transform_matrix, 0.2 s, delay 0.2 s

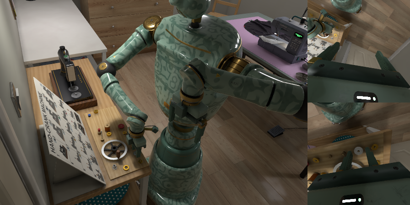R 351 23 37, 0 1 -100, 23 97 1, 40. L 338 258 381, 0 0 -100, 0 100 0, 110. Base. Camera 802 599 940, -53 -57 -63, -77 64 7
right matrix: -0.972 0.233 0.003 0.351 0.233 0.972 0.011 0.023 -0.001 0.012 -1.000 0.037; gripper: 0.040
left matrix: -1.000 0.000 0.005 0.338 0.000 1.000 0.000 0.258 -0.005 0.000 -1.000 0.381; gripper: 0.110
base: 0.000 0.000 0.000

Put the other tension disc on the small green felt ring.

right matrix: -0.972 0.233 0.003 0.351 0.233 0.972 0.011 0.022 0.000 0.011 -1.000 0.027
